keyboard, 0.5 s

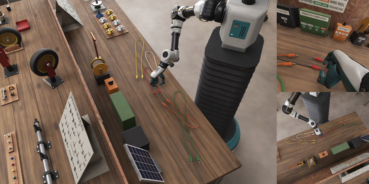R 71 1286 1093, 12 91 -39, -96 0 -29, 10, tips 18 29 106, 18 65 107, 6 43 75, -10 40 66, -21 39 60. Base. Camera 1313, -4 78 63, 100 5 0

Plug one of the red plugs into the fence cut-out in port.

> d8 f19 s21 x1
